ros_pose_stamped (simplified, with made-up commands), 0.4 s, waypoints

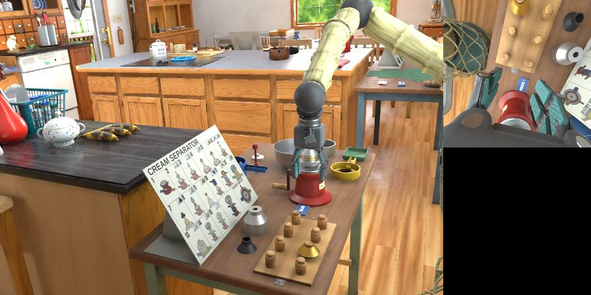R 539 115 171, 0 -1 -100, 100 4 0, 66. Base. Camera 206 1205 668, 47 -82 -34, -88 -48 -7
pose: {position: {x: 0.5388, y: 0.1147, z: 0.1706}, orientation: {x: 0.692, y: 0.722, z: -0.003, w: 0.006}}
gripper: {position: 0.0664}
base: {forward: 0.0000, left: 0.0000, turn_left: 0.000}

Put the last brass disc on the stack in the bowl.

pose: {position: {x: 0.4979, y: 0.2512, z: 0.1202}, orientation: {x: 0.692, y: 0.721, z: 0.001, w: 0.004}}
